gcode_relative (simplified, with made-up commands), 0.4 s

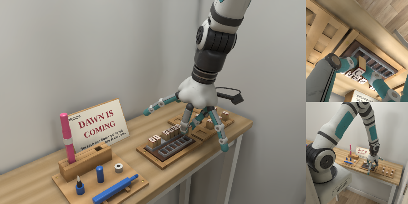R 566 8 60, 16 11 -98, 2 99 11, 80, tips 0 -13 146, 110 -36 130, 7 12 147, -69 95 130, -112 -36 129. Base. Camera 118 361 420, 78 -43 -45, -47 -88 1

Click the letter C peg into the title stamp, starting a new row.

G91 G1 X1.3 Y1.2 Z-8.9 A-0.3 B-0.4 C0.0 S65.0
